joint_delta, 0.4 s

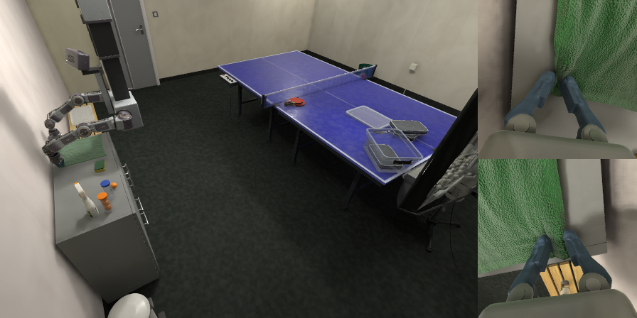R joints 106 -2 7 50 -6 -55 -81, 540 -141 17, 0 17 -99, 100 -1 0, 13. L joints 97 -4 -12 32 -44 -57 -49, 543 135 16, 0 -18 -98, -100 1 0, 7. Torso joints 454. Base. Camera 123 1931 1227, -39 -65 -65, -86 51 1

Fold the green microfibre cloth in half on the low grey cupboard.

R523502498561497540500493 L529478449569466562518498 T499 B500500500
